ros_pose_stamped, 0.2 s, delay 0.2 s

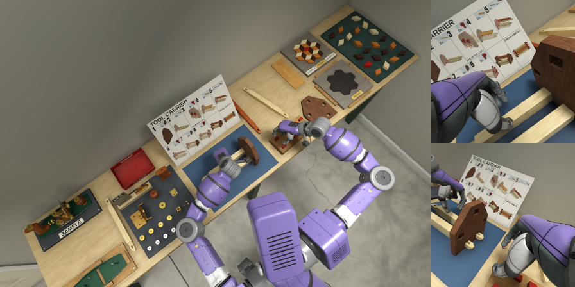R 488 -378 137, 2 29 -96, 98 19 8, 23, tips 15 20 125, 15 73 126, 6 44 74, -10 40 66. L 577 -127 82, -4 -9 -100, -99 11 3, 30, tips 15 -24 124, 24 -69 125, 6 -70 125, -10 -40 67. Base. Camera 224 85 1349, 33 -16 -93, -60 -80 -8
right_pose: {position: {x: 0.4884, y: -0.3781, z: 0.1369}, orientation: {x: -0.625, y: -0.767, z: -0.121, w: 0.084}}
right_gripper: {position: 0.0232}
right_thumb: {thumb_x: 0.0150, thumb_y: 0.0204, thumb_z: 0.1246}
right_index: {index_x: 0.0155, index_y: 0.0734, index_z: 0.1257}
right_middle: {middle_x: 0.0062, middle_y: 0.0438, middle_z: 0.0744}
right_ring: {ring_x: -0.0100, ring_y: 0.0403, ring_z: 0.0659}
left_pose: {position: {x: 0.5773, y: -0.1274, z: 0.0815}, orientation: {x: 0.666, y: -0.744, z: 0.021, w: 0.045}}
left_gripper: {position: 0.0301}
left_thumb: {thumb_x: 0.0152, thumb_y: -0.0243, thumb_z: 0.1241}
left_index: {index_x: 0.0239, index_y: -0.0692, index_z: 0.1250}
left_middle: {middle_x: 0.0062, middle_y: -0.0696, middle_z: 0.1252}
left_ring: {ring_x: -0.0097, ring_y: -0.0400, ring_z: 0.0665}
base: {forward: 0.0000, left: 0.0000, turn_left: 0.000}

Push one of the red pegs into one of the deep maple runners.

right_pose: {position: {x: 0.4707, y: -0.4054, z: 0.0757}, orientation: {x: -0.687, y: -0.718, z: -0.080, w: 0.081}}
right_gripper: {position: 0.0055}
right_thumb: {thumb_x: 0.0160, thumb_y: 0.0348, thumb_z: 0.1217}
right_index: {index_x: 0.0166, index_y: 0.0558, index_z: 0.1218}
right_middle: {middle_x: 0.0062, middle_y: 0.0437, middle_z: 0.0724}
right_ring: {ring_x: -0.0100, ring_y: 0.0403, ring_z: 0.0639}
left_pose: {position: {x: 0.5775, y: -0.1274, z: 0.0814}, orientation: {x: 0.667, y: -0.744, z: 0.021, w: 0.045}}
left_thumb: {thumb_x: 0.0150, thumb_y: -0.0243, thumb_z: 0.1240}
left_index: {index_x: 0.0237, index_y: -0.0694, index_z: 0.1252}
left_middle: {middle_x: 0.0062, middle_y: -0.0696, middle_z: 0.1251}
left_ring: {ring_x: -0.0098, ring_y: -0.0399, ring_z: 0.0666}
base: {forward: 0.0000, left: 0.0001, turn_left: 0.000}
